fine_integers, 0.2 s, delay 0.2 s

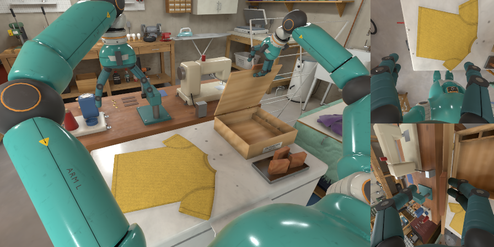R 678 -370 1180, 62 4 -78, -78 -6 -63, 62, tips 0 -40 146, 12 39 147, -12 39 146. L 524 192 1190, 0 0 -100, 0 -100 0, 126, tips 0 75 145, 12 -74 147, -12 -74 147. Base. Camera -26 208 1424, 80 -29 -53, -34 -94 0
67781,-37009,118018,-18881,17579,-6184,6151,0,-3975,14568,1151,3908,14737,-1151,3862,14626,52390,19243,119002,31400,22,53,12610,0,7514,14545,1151,-7406,14654,-1152,-7406,14654,0,0,0

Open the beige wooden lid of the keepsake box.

72242,-36761,117972,-18679,17479,-6445,6139,0,-4002,14569,1151,3898,14625,-1151,3877,14686,52408,19239,118996,31395,22,46,12610,0,7514,14545,1151,-7406,14654,-1152,-7406,14654,12,6,1
